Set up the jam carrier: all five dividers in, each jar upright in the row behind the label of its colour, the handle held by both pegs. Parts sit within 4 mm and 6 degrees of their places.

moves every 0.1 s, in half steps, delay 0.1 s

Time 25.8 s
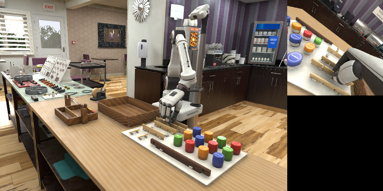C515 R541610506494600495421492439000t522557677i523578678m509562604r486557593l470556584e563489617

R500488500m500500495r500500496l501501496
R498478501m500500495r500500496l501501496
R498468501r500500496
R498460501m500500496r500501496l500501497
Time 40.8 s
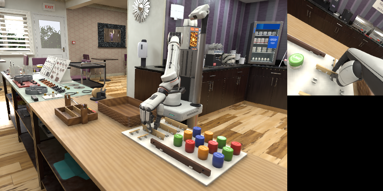C515 R515610484502599486418493442000t521554677i523580678m509562606r487557594l470555585e555494602

Rt500505500i500495500
Rt500503499i500497499m500500499l501500499
Rt501508496i502491496m500500496r500501497l501501497
Rt502514494i503486494m500499495r500500496l501501496
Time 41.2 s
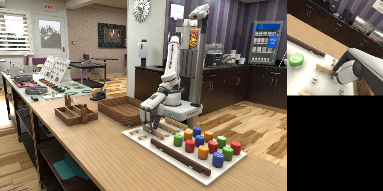C515 R515610484502599486419493442000t521556677i523578679m509562605r486557594l470555585e555494602

Rt502515495m500500495r500500496l501501496
R500492500m500500495r500500496l501501496
R500486500m500500496r500501496l501501497
R499476503t501514495m500500496r500501496l500501497
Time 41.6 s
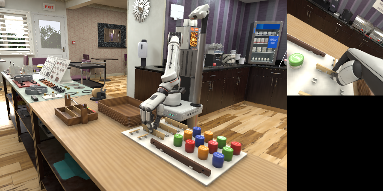C515 R515610484502599486419493442000t522557676i524577678m509562598r486557588l470557579e555494602

R499468503m500500496r500501496l500500497
R499462503500498500500m500500496r500501496l500501497
R499458503m500500496r500501496l500501497
R499462503m500501496r500501497l500501497
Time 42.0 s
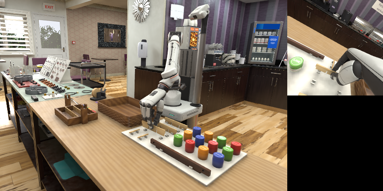C515 R515603484501599486419493442000t522557676i524578678m509562594r486559583l469558575e556493606

R501474502
R501486502m500502498r499502498l500501498
hold
hold
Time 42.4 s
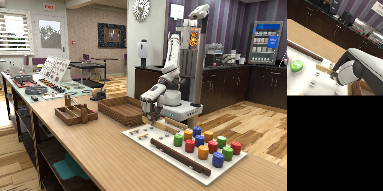C515 R515598484502599486419493442000t522557676i524578678m509564590r486560580l469559572e556492608

hold
R499478503
R495456503500502500500
R481428512500508500500
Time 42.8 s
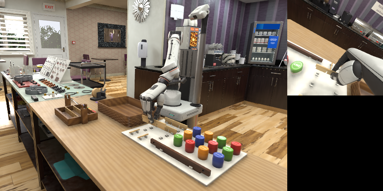C515 R515594484501599486419493442000t522557676i524578678m509564590r485561579l469560572e556491609

R463414523500514500500
R434422541500522500500
R410446553500528500500
R397470558502530499500
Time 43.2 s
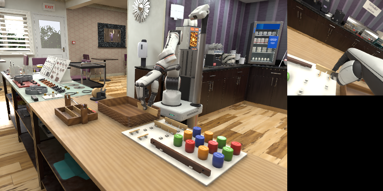C515 R501579492500599485411493456000t522557676i524578678m509564590r485561579l469560572e556490616

R392480562503534501500
R387490565503538501500
R390494565501540502500
R390498565501542502500
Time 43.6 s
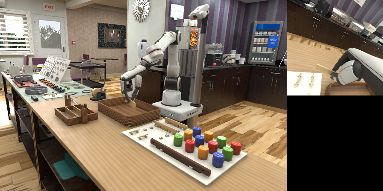C515 R478576505497599486402494481000t522557676i524578678m509564590r485561579l469560572e553490616

R392500564502544503500
R394500561502544503500
R399500557504542502500
R397500558504542502500
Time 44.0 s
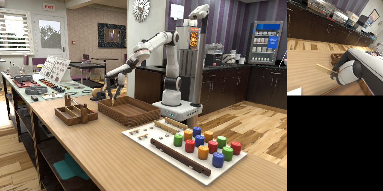C515 R454576518493599488401495513000t522557676i524578678m509564590r485561579l469560572e547492611

R397500558501544502500
R396500560501544502500
R396500560504542502500
R394502561504542502500
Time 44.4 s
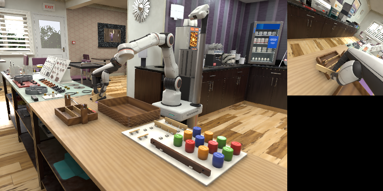C515 R432576531490599492410495544000t522557676i524578678m509564590r485561579l469560572e535497604

R391504560502542503500
R391508560502538503500
R392514562501536502500
R392524562501536502500
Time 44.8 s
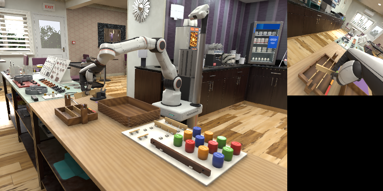C515 R408577544488599495427495568000t522557676i524578678m509564590r485561579l469560572e519508597

R397536558501532502500t502513496m500500499
R414554548502526503500
R436566537502520503500
R466568521501512502500
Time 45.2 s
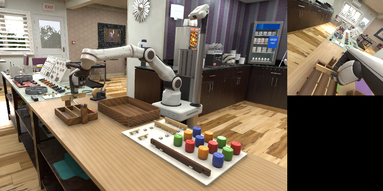C515 R389589554488599499442494581000t522557676i524578678m509564589r485561579l469560572e503525592

R486562508499508503500
R498548501
R503530501
R503512501
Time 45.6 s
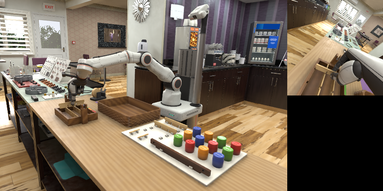C515 R387600555487599499445494583000t522557676i524578678m509564589r485561579l469560572e501528592

hold
hold
R501498502
hold
hold
R503498501
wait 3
R501500502
R499504506
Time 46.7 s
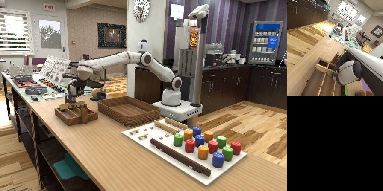C515 R387600555487599499445494583000t522557676i524578678m509564589r485561579l469560572e501528592

R499506506
R500506504
R501506502
R501508502
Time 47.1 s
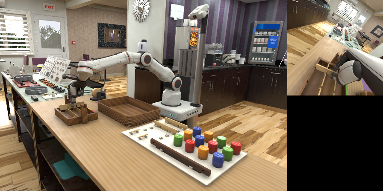C515 R387602556487599499445494583000t522557676i524578678m509564589r485561579l469560572e501528592

R501508502
R503508501
R503506501
R501508502t503513495
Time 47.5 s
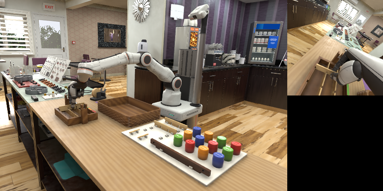C515 R387604556487599499445494583000t522557676i524578678m509564589r485561579l469560572e501529592

hold
R501502502
hold
hold
hold
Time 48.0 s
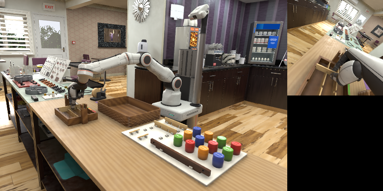C515 R386605556487599499445494583000t522557676i524577678m509564589r485561579l469560572e500529591

R504500502
R504502502
R501504502
R500504500
R498502501
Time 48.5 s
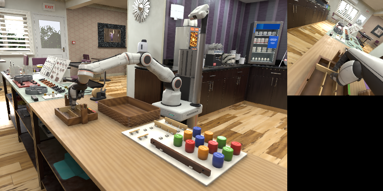C515 R387606556487599499445494583000t522557676i524577678m509564589r485561579l469560572e500529591

hold
R506498501
R507500500
R503500501
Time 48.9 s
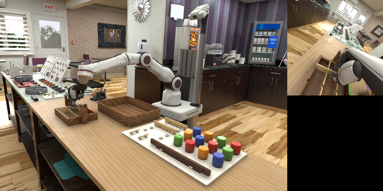C515 R387607556487599499445494583000t522557676i524577678m509564589r485561579l469560572e501529591

R501502502
hold
hold
hold
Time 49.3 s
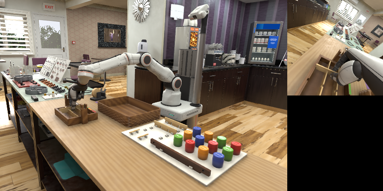C515 R387607556487599499445494583000t522557676i524577678m509564589r485561579l469560572e500529591

R501500502
R501504502
R501508502
R501510502
R501508502
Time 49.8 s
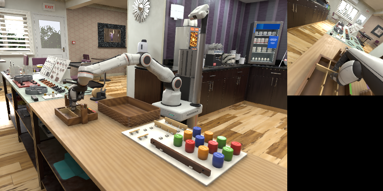C515 R387609556487599499445494583000t522557676i524577678m509564589r485561579l469560572e500530591

R501508502
R501506502
hold
hold
Rt501507498i500493498
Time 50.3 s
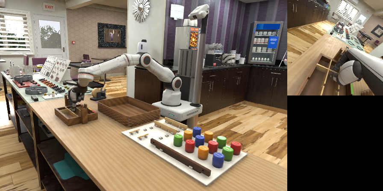C515 R386610556487599499445494583000t522557676i524577678m509564589r485561579l469560572e500530591

R503498501t500499500i500499500
Ri500501500
Rt500499500i500502500
Rt500499500i500502500
Rt500498500i500503500
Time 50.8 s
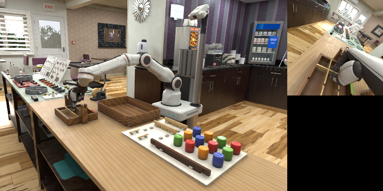C515 R387610556487599499445494583000t522554676i524580678m509564589r485561579l469560572e500530591

Rt500494500i499505500m500498506r500500504l501498504
Rm500499506r500498505l500498504
Rm500498511r500497510l501497508
R500494500i499501500m500500506l501499504
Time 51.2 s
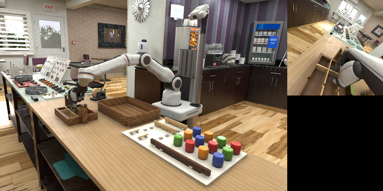C515 R387610556487599499445494583003t522549676i523585678m509562596r486558586l469557577e500530591

R501478502m500501506r500500505
R504456500500498500500m500500503r500500503l500500502
R517424494500492500500m500500503r500500503
R537404487500486500500m500500503l500500502
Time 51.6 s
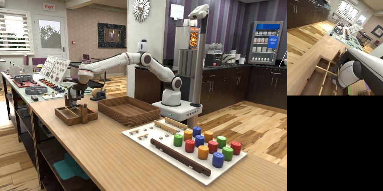C515 R388601555487599498443494582004t522549676i522585678m509562602r486557592l469556581e502526592

R570408476500480500500m500500503r500500502l501500502
R596428465500474500500l501500502
R610450458502470499500
R615466458502468499500l501499501
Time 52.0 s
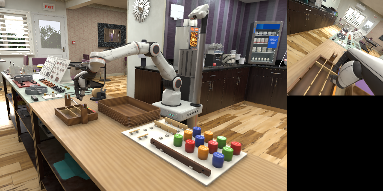C515 R406585548487599496429493570004t522548676i522585678m509562605r486557594l469556583e519508598

R618478455499466498500l501499501
R621484456499464498500
R619490457499464498500
R620494454499460498500
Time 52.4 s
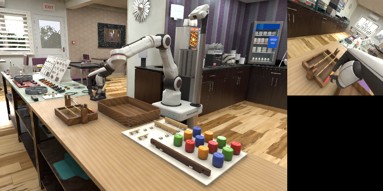C515 R433582538487599493412492548004t522548676i522585678m509562605r486557594l470555584e538496607

R616498456501460497500
R620498454500458496500
R618498455498458497500
R618498455498458497500
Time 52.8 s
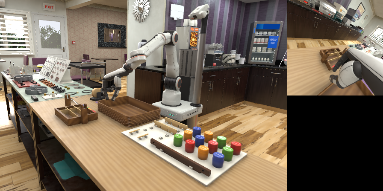C515 R459582528490599490402492518004t522548676i522585678m509562605r486557594l470555584e550490617

R620498454498458497500
R617498454498458497500
R617500454498458497500
R617500454500460496500
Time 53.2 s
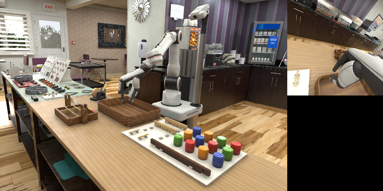C515 R485582517494599487401492487004t522548676i522585678m509562605r486557594l470555584e558488626

R622504453500462496500
R617508454499464498500
R617516454498466497500
R613524454498468497500
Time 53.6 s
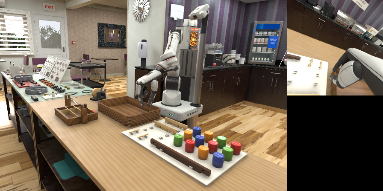C515 R512584507497599487408492461004t522548676i522585678m509562605r486557594l470555584e560488629

R599536458498472497500
R586550464500476496500
R558556476500484496500
R536556485498488497500
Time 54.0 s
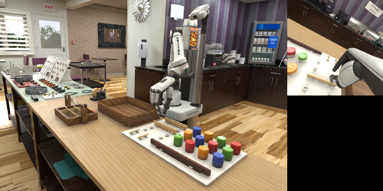C515 R531595500500599487417493445004t522548676i522585678m509562605r486557594l470555584e561488623

R513544494498492497500
R503532498
R499514498
R498504501
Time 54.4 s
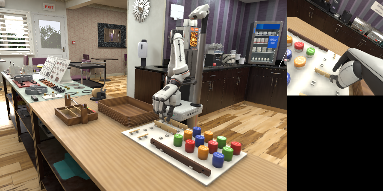C515 R533602499502599486419494442004t522548676i522585678m509562605r486557594l470555584e561489620

hold
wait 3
R498498501
R497498502
hold
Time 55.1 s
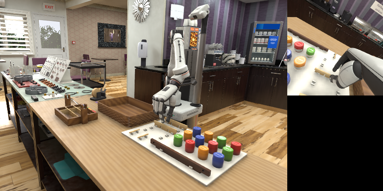C515 R533602499502599486418493442004t522548676i522585678m509562605r486557594l470555584e561489620

hold
hold
R498510501
R498524501498498501500
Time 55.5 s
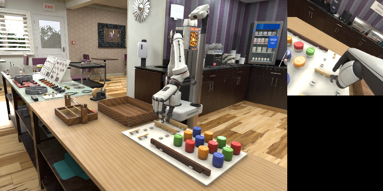C515 R533603499502599486418493443004t522548676i522585678m509562605r486557594l470555584e561489619

R499532503
R499530503t500501500i500499500
R499520503t500503499i501497499m500500499r500500499
R499510503t499501500i500498500m499500500r500499500
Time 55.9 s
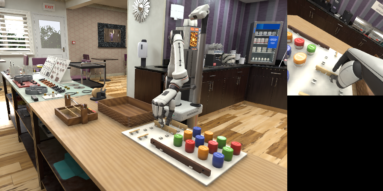C515 R532609498502599486419493442002t522549676i523584678m509562605r486557594l470555584e560490616

R499504503t499503500i500496500
R499504503t500502501m500500501
Rt500503500i500496500
R499500503t500504500i500496500r500501500
